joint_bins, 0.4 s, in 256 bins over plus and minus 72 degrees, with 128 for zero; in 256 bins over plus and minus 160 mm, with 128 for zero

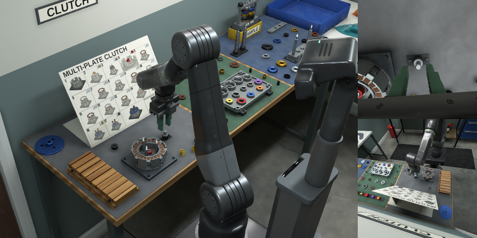R joints 14 33 92 0 55 -16, 488 -176 930, 0 0 -100, 2 -100 0, 30. Torso joints 434. Base. Camera -395 713 1945, 53 -58 -62, -73 -69 2

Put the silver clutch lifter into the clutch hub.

128 129 129 127 126 129 70 128 128 128 128
